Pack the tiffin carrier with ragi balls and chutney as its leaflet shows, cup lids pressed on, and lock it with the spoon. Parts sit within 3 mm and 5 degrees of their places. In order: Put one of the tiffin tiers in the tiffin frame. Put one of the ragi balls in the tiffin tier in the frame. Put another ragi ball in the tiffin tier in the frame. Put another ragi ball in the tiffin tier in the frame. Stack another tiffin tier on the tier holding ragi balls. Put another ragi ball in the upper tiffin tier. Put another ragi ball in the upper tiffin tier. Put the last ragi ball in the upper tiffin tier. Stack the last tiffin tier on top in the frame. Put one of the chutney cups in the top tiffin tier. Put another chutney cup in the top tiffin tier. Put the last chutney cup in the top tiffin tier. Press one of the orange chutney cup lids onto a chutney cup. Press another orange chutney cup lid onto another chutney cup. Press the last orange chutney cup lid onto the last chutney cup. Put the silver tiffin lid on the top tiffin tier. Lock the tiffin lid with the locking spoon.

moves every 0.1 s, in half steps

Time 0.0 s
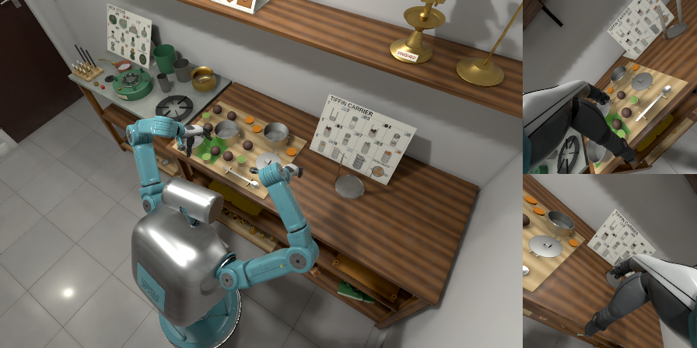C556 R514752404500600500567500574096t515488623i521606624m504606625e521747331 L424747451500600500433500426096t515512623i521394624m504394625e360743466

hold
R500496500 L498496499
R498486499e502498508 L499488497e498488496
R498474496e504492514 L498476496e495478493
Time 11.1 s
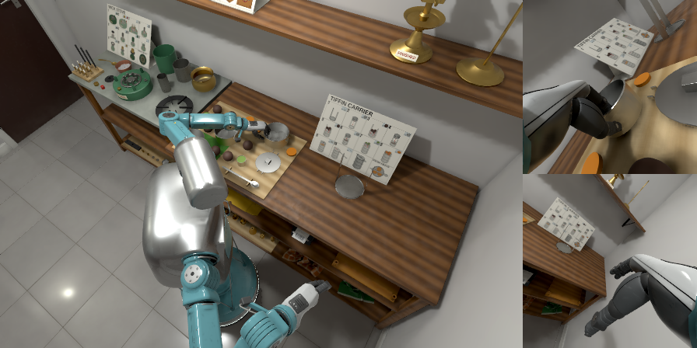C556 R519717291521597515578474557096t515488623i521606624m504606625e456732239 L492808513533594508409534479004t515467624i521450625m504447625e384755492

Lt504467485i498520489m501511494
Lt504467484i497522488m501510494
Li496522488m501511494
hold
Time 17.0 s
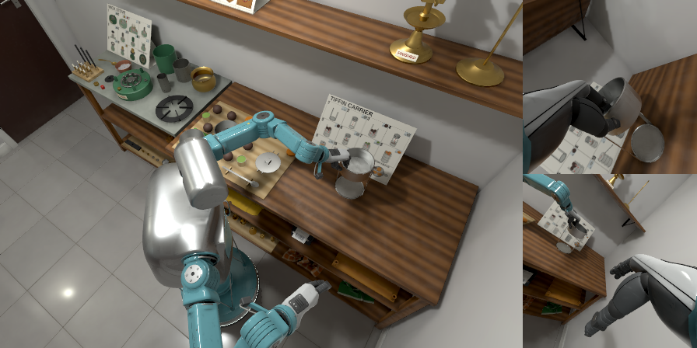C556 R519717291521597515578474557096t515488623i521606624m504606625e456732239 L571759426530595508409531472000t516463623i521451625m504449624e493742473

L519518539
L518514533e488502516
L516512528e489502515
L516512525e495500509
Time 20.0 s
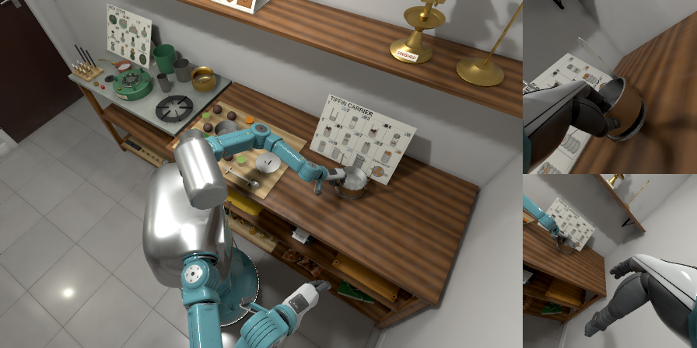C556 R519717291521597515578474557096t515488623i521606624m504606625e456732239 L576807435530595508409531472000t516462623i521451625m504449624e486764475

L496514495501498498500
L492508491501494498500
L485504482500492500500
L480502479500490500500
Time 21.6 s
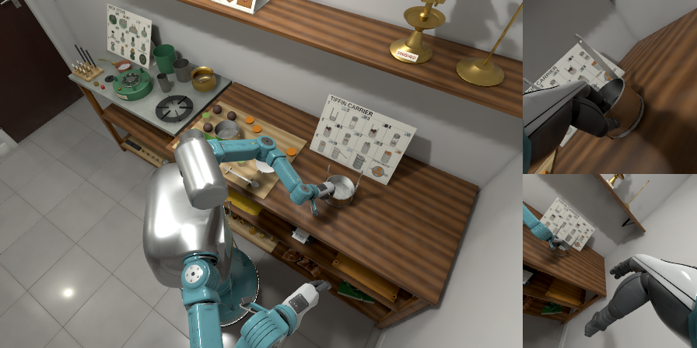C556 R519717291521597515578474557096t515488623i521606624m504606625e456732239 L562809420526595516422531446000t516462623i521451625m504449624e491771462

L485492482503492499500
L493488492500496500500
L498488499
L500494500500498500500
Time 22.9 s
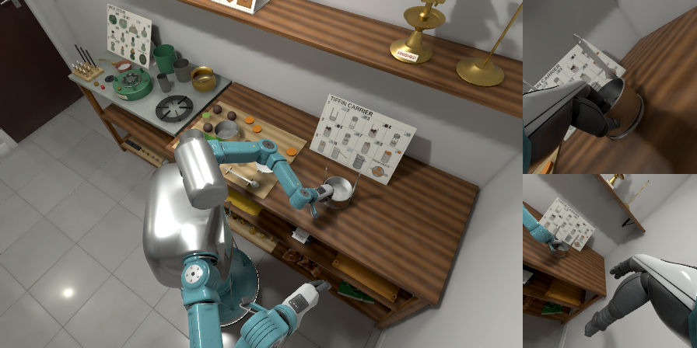C556 R519717291521597515578474557096t515488623i521606624m504606625e456732239 L561809418525595518423531444000t516462623i521451625m504449624e492771459

L500500500
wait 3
Lt503484494i499512495m501505497
Lt500499500i500501500m500501500
L500500500t500501500i500499500m500499500
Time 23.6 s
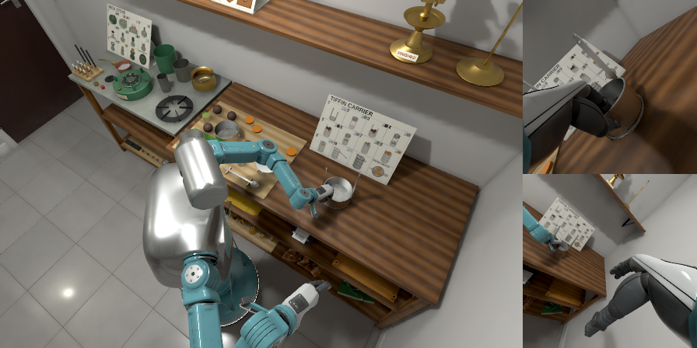C556 R519717291521597515578474557096t515488623i521606624m504606625e456732239 L561809418525595518423531444000t516463624i523450625m504449625e492772459

Lt500501500i499499500m500498500
Lt500501499i500497499m500498499
Lt500501499m500497499
Lt500508499i499486500m500490500
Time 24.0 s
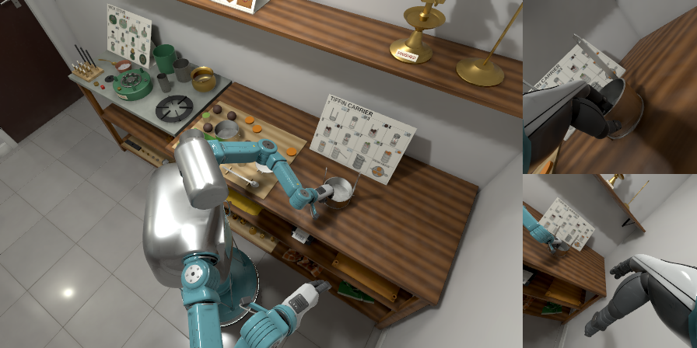C556 R519717291521597515578474557096t515488623i521606624m504606625e456732239 L561809418525595519424531444004t516466624i522448625m504446624e492772459

Lt499511500m500488501
Lt499508501i499489500m500490501
Lt499502501i500495500
hold
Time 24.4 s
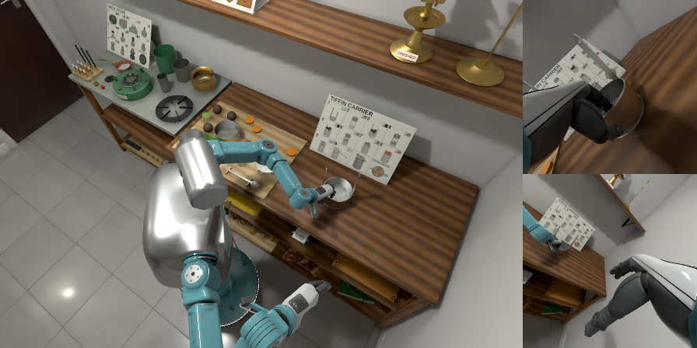C556 R519717291521597515578474557096t515488623i521606624m504606625e456732239 L561809418525595519424531444026t515475624i521434625m504434625e492772459

Lt500498500
hold
hold
L500476500e505482503
L499454497e510472503
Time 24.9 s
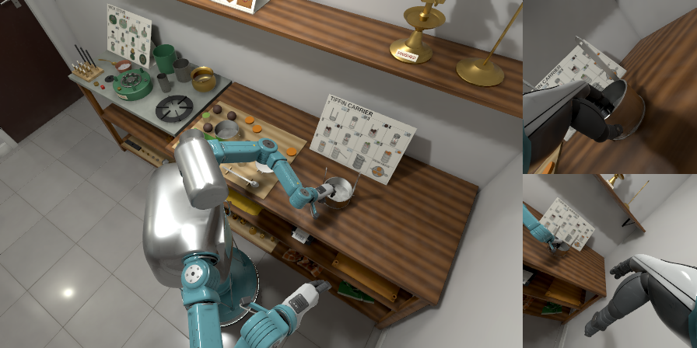C556 R519717291521597515578474557096t515488623i521606624m504606625e456732239 L561806418525595519424531444024t515473624i521434625m504434625e492770459

L494442487
L486448471
L480460454
L476478449
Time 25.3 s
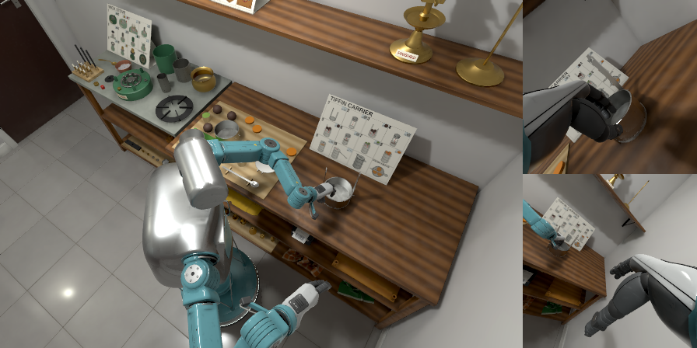C556 R519717291521597515578474557096t515488623i521606624m504606625e456732239 L558797413525595518424531444024t515473624i521434625m504434625e495766456

L483490465
L494496487
hold
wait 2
Lt500501501i500498501
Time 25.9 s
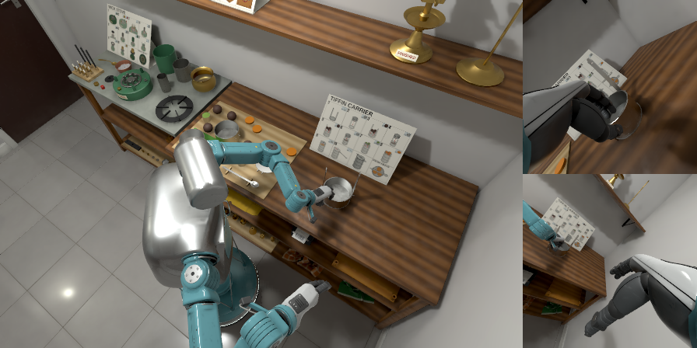C556 R519717291521597515578474557096t515488623i521606624m504606625e456732239 L556796408525595519424531444024t515473624i521434625m504434625e496767452

Lt500509502i499488502m500507496
Lt500523502i497475502m501521477
Lt500531500i495467499m502522460
Lt500530497i495473496m502514458
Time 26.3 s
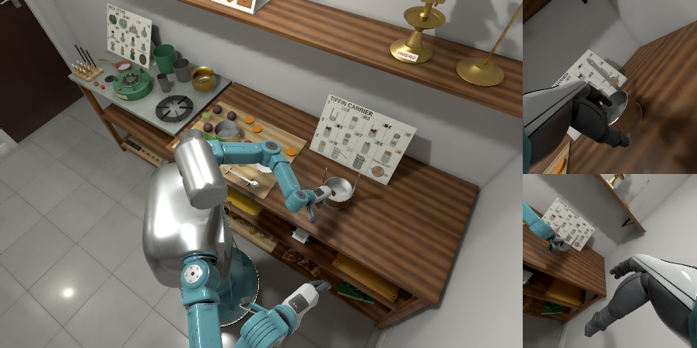C556 R519717291521597515578474557096t515488623i521606624m504606625e456732239 L556796408525595519424531444053t515498626i518405627m505456594e496767452

Li498484496m501502473
Li498494498m501499488
Lt500504499m500500496
Li499500500m500500498
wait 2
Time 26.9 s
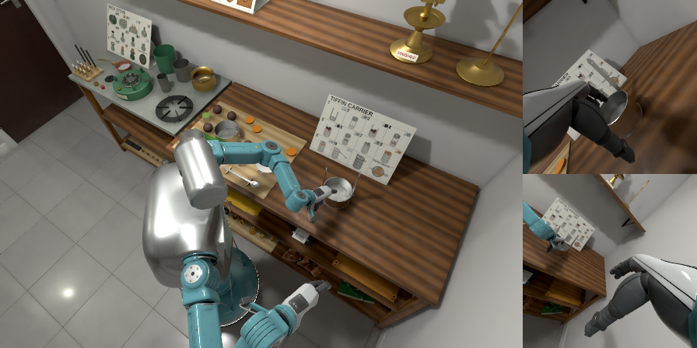C556 R519717291521597515578474557096t515488623i521606624m504606625e456732239 L556796408525595519424531444072t515512623i515394624m506456575e496767452

L476476505t500495502i500510502e509466517
L453454514t500489502i500511502e519404539
L439450541498492499500t500488501i500511501e512370555
L436462571496482500500t500488500i500511500e493376565
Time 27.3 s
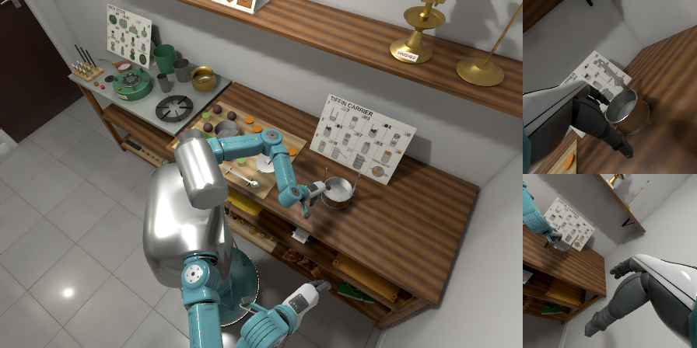C556 R519717291521596515578474557096t515488623i521606624m504606625e456732239 L548789412526595519425532443059t515505624i515406626m506456574e499751459

L443480592491474499500i500509500e474416573
L454498603491470499500i500504500e462454578
L461508607491470499500t500498498i500502500e454464575
L463508608491470499500t500501500i500505500e448456574
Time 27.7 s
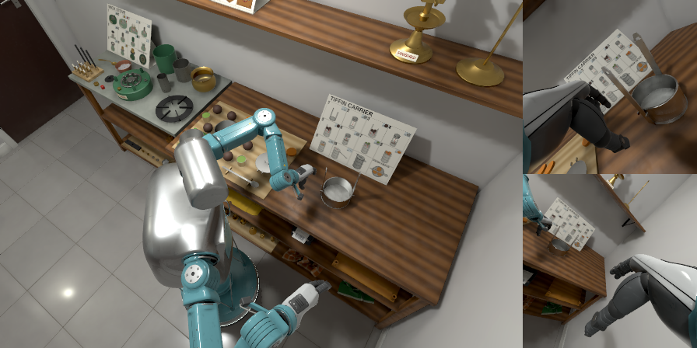C556 R519718291521597515578474557096t515488623i521606624m504606625e456732239 L539787430524595518436530429046t515496625i515413626m506456574e492738475

L463506608489470498500t500487501i501516499m500500498e442462568
L463508608490468497500t500497500i500501500m500501500e436486567
L461508607490468497500t501484499i501509499m500500498e429502567
L460508606492470498500t500503499i500491500m500500501e424508564
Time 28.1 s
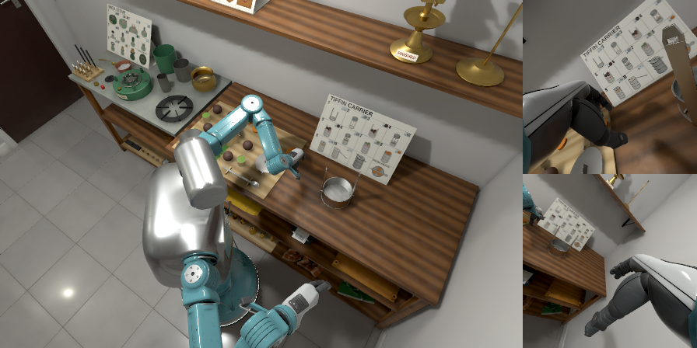C556 R519717291521596515578474557096t515488623i521606624m504606625e456732239 L530789455523596516456524413035t515488625i515421625m506457574e478734490

L459508603492470498500e419510560
L457508602493470496500e417510552
L453508602493470496500e410510548
L448510602491470495500e405512540
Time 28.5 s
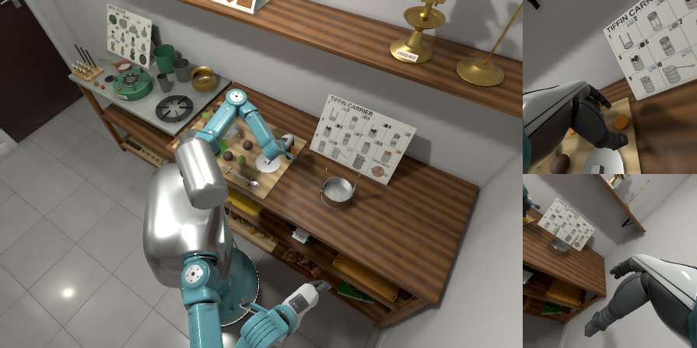C556 R519717291521596515578474557096t515488623i521606624m504606625e456732239 L521791477522596514476520405041t515491624i515415625m506456574e460736501

L443510599492470493500
L441510595494470494500
L438508591494470494500
L435508592495468493500
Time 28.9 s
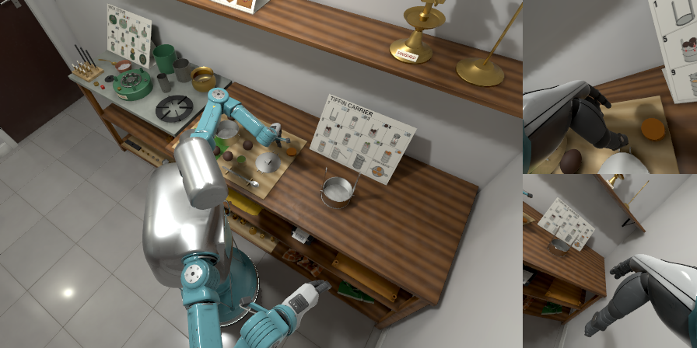C556 R519717291521597515578474557096t515488623i521606624m504606625e456732239 L509793497523596514499515401041t515492624i515415625m506456574e439739507

L430508589495468493500
L428508585495470493500
L424508583496470491500
L422508580496470491500e409514487
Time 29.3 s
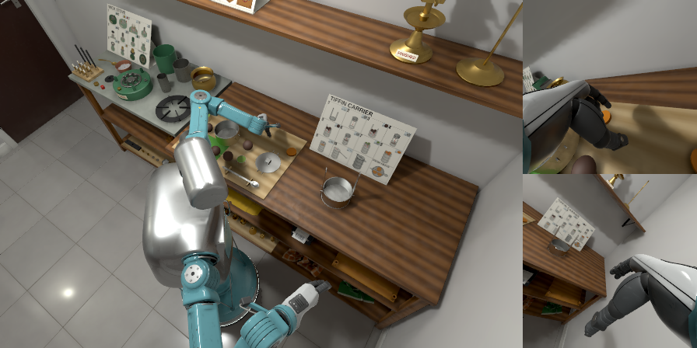C556 R519717291521597515578474557096t515488623i521606624m504606625e456732239 L496794513525596515519511402041t515492624i515415625m506456574e419741507

L418508578496470491500e413518482
L416510574496470491500e416520477
L415510571498472492500
L413510570498472492500
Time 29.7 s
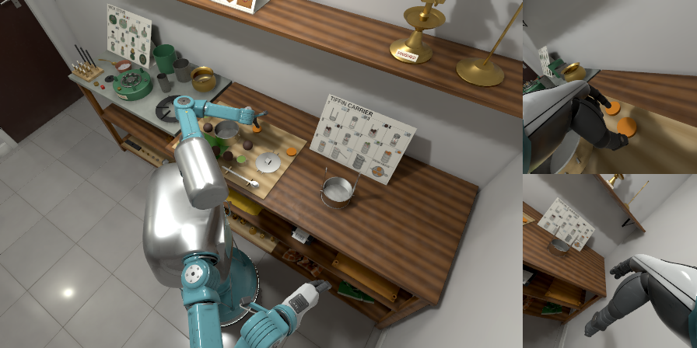C556 R519717291521596515578474557096t515488623i521606624m504606625e456732239 L477796531528594518542505409041t515492624i515415625m506456574e401744503

R500502500 L413508570498470492500
L412508572499470490500
L412508572499470490500
L413508570498472492500e462516474
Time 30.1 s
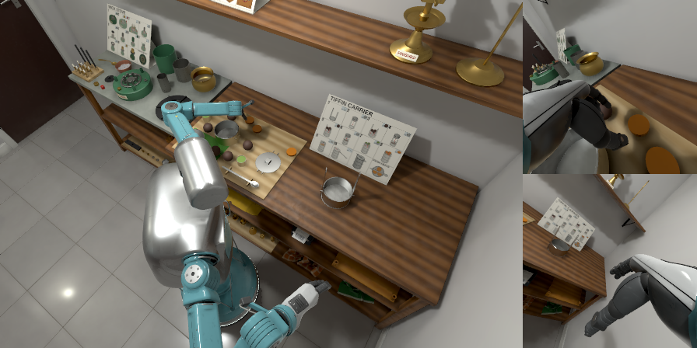C556 R519718291521597515578474557096t515488623i521606624m504606625e456732239 L458798547530592523561500421041t515492624i515415625m506456574e389746496

L423508562498474492500
L435506553498478492500
L461502531500486496500
hold
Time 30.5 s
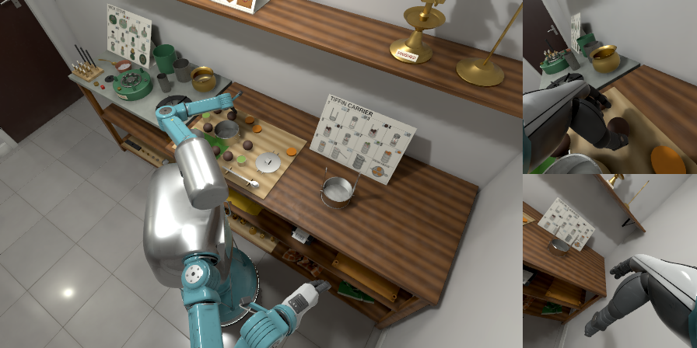C556 R519717291521597515578474557096t515488623i521606624m504606625e457733239 L445799558531591526572495431041t515492624i515415625m506456574e384748493

L500500500
hold
hold
hold
hold
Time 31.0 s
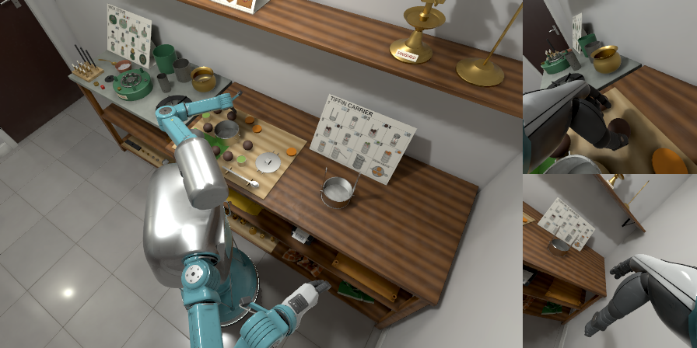C556 R519718291521597515578474557096t515488623i521606624m504606625e457733239 L445799558531591527572496431041t515492624i515415625m506456574e384748493

L500526500
L497550501
L497556501
L500548500
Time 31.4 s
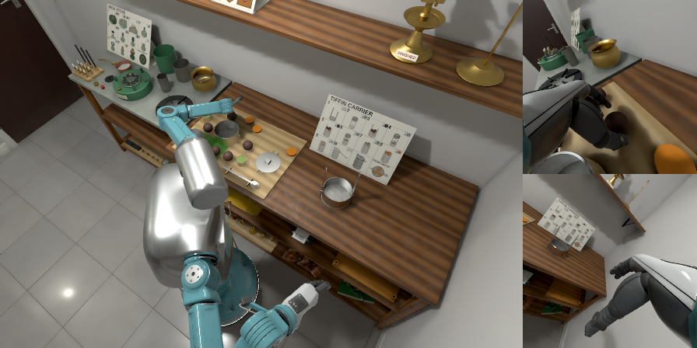C556 R519718291521597515578474557096t515488623i521606624m504606625e457733239 L445808558531591527572496431041t515492624i515415625m506456574e385749493

L501528498
hold
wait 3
Lt500495500i500503500
Lt500493500i500505500
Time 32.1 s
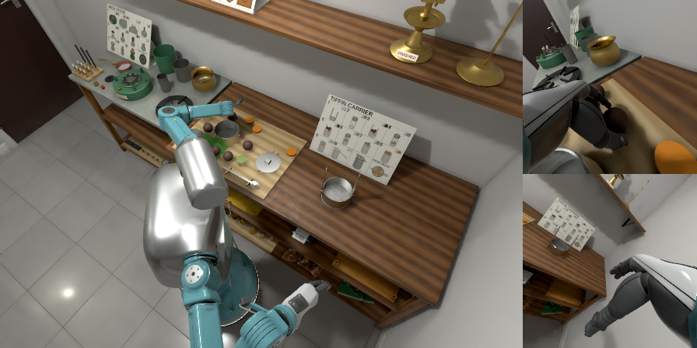C556 R519718291521597515578474557096t515488623i521606624m504606625e457733239 L445810558531591527572496431041t515492624i515415625m506456574e386749494

Li500505500
Lt500496500i499505500
Lt500497500i499505500
Li500505500
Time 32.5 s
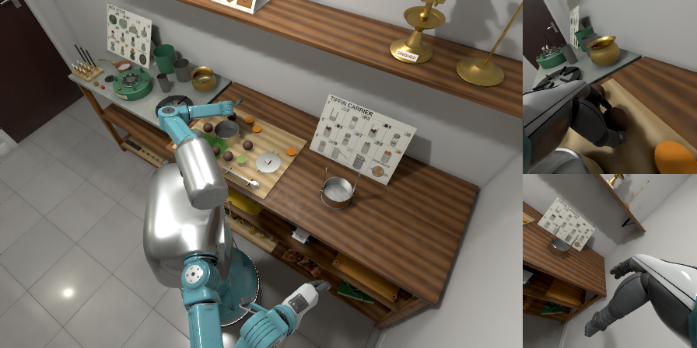C556 R519718291521597515578474557096t515488623i521606624m504606625e457733239 L445810558531591527572496431033t515486624i515420625m506456574e386749494

Lt500496500i500505500
Lt500496500i500505500
Lt500496500i500505500
Lt500495500i500506500
hold
Lt500495500i500506500
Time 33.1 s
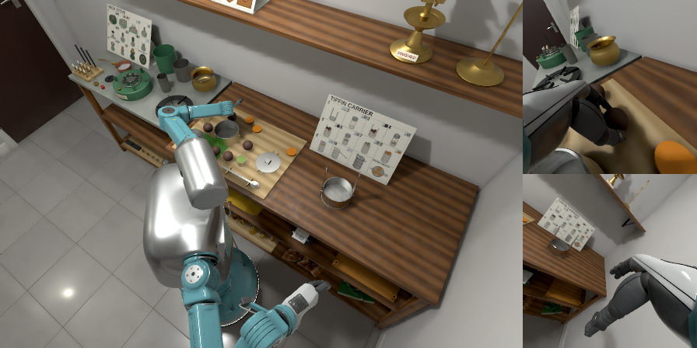C556 R519718291521597515578474557096t515488623i521606624m504606625e457733239 L445810558531591527572496431028t515484625i515425626m506456574e386749494

Lt500495500i500507500
Lt500495500i500508500
Lt500497499i501505499
Lt500496500i501506499m500500499
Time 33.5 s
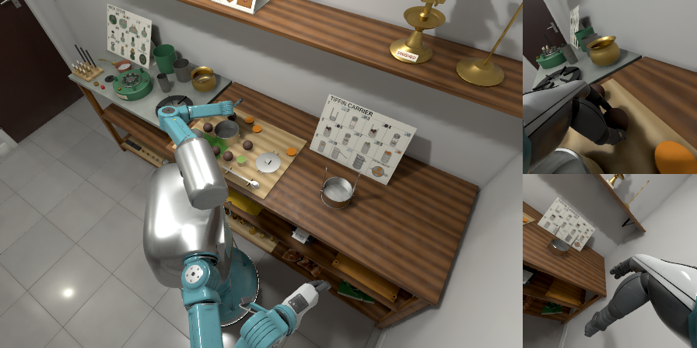C556 R519718291521597515578474557096t515488623i521606624m504606625e457733239 L445810558531591527572496431027t515483625i514427626m506456574e386749494

hold
hold
Lt500495499m500500499
hold
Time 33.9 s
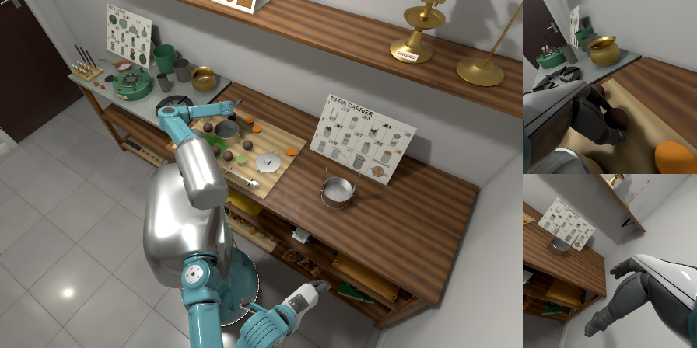C556 R519718291521597515578474557096t515488623i521606624m504606625e457733239 L445810558531591527572496431027t515484625i515428626m506456573e386749494

hold
hold
L500470500
L500438500
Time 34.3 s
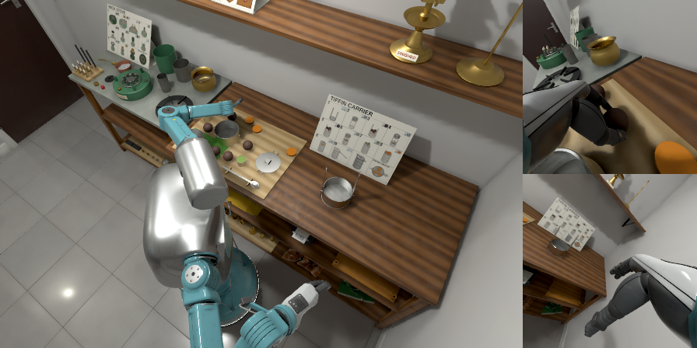C556 R519718291521597515578474557096t515488623i521606624m504606625e457733239 L445808558531591527572496431027t515484624i515428626m506456573e385749493

L500420500e490492494
L500416500e491494495
L500418500e497494498
L500428500
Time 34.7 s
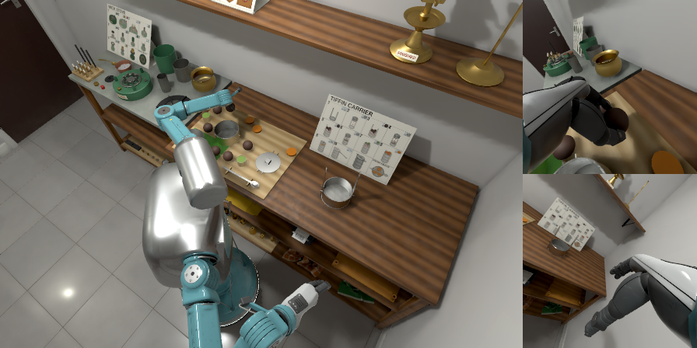C556 R519718291521597515578474557096t515488623i521606624m504606625e456732239 L445791558531591527572495431027t515484624i515428626m506456573e384747493

L500454500
hold
hold
hold
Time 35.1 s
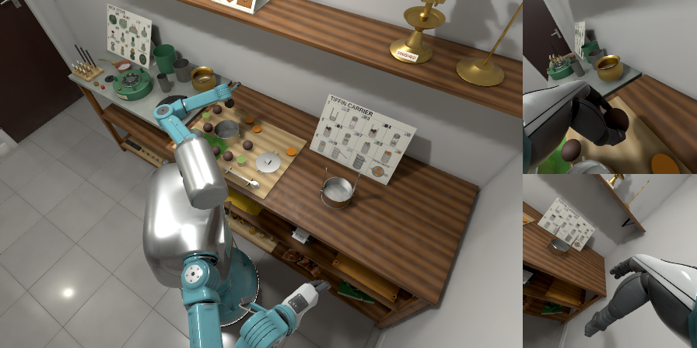C556 R519717291521597515578474557096t515488623i521606624m504606625e456732239 L444786558531591527572496431027t515484624i515428626m506456573e384746493

hold
hold
hold
hold
B507498500
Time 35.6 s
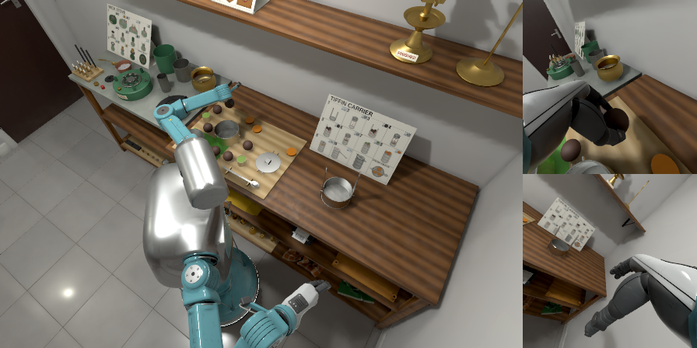C556 R519717291521597515578474557096t515488623i521606624m504606625e456732239 L445786558531591527572496431027t515484624i515428626m506456573e384746493

B521495499
B536493497
B547491497
B552489497
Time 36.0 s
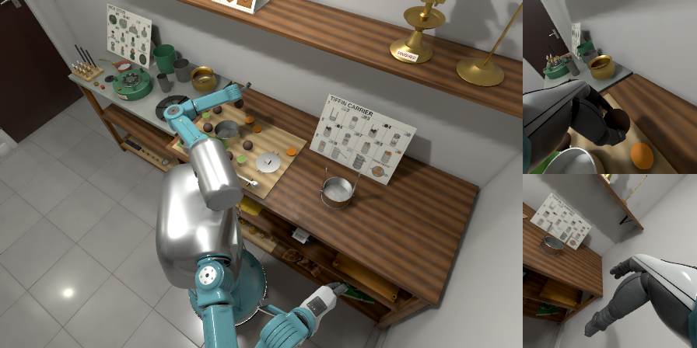C556 R530717289522596515578474556096t515488623i521606624m504606625e470732237 L457786556531591527572496431027t515484624i515428626m506456573e399746491

B550489497
B542491497
B530494498
B514497499
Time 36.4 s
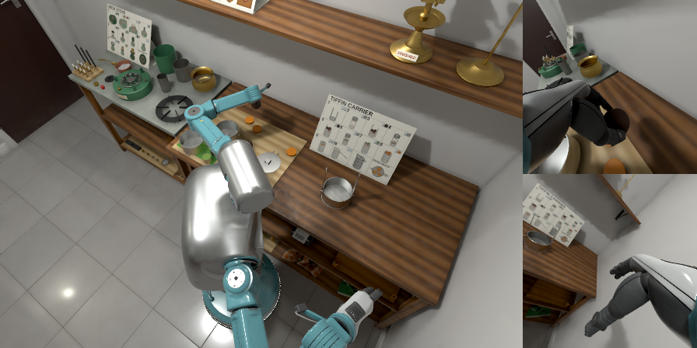C556 R551718286521597515579474556096t515488623i521606624m504606625e488732235 L480786554531591526571496430027t515484624i515428626m506456573e419746490

hold
hold
hold
hold
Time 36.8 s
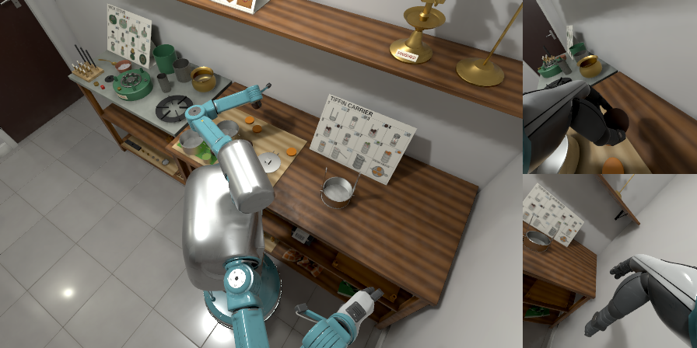C556 R551717286522596515579474556096t515488623i521606624m504606625e488732234 L481786554531591526571496430027t515484624i515428626m506456573e419746489

hold
hold
hold
hold
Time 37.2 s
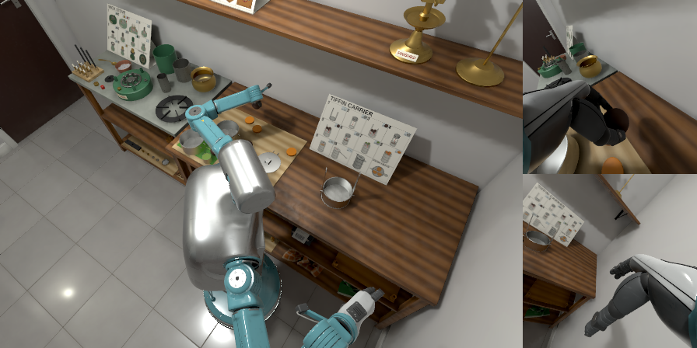C556 R552717285522597515579474555096t515488623i521606624m504606625e488732234 L481786554531591526571496430027t515484624i515428626m506456573e419746489

L511500488500512500500
L523500476500524500500
L531500467500534500500
L534500464500538500500
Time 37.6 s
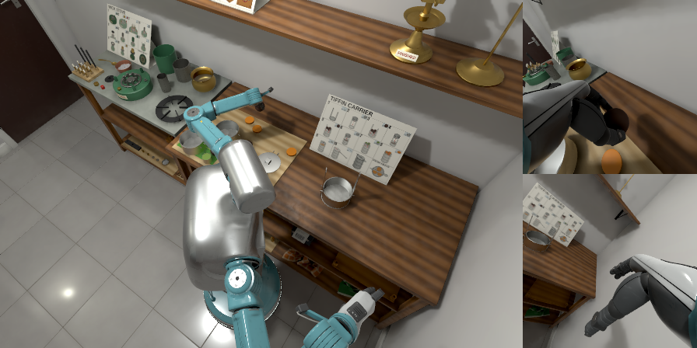C556 R552718285522597515579474555096t515488623i521606624m504606625e488732234 L486786548536591520557496418027t515484624i515428626m506456573e417746488

L537500464500540500500
L537498464500540500500
L538498462500540500500
L538500462498538499500e489506491
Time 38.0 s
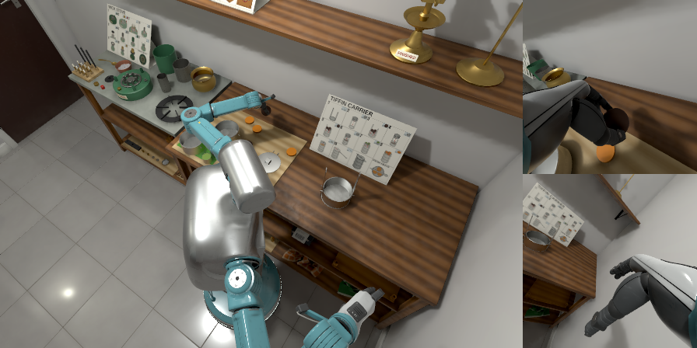C556 R552718285522597515579474556096t515488623i521606624m504606625e488732234 L493786541539591511535496406027t515484624i515428626m506456573e415745486

L537500464498540499500e491506492
L537500464500540500500e496504495
L537500464500540500500
L540500463498540499500
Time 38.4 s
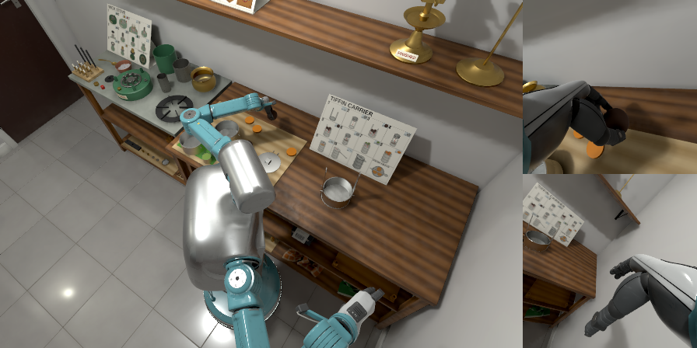C556 R552718285521597515579474556096t515488623i521606624m504606625e488732234 L502786532540591497503496400027t515484624i515428626m506456573e414746485

L540500463498540499500
L538500462500538500500
L538500462501538498500
L540500463501540498500e508502507
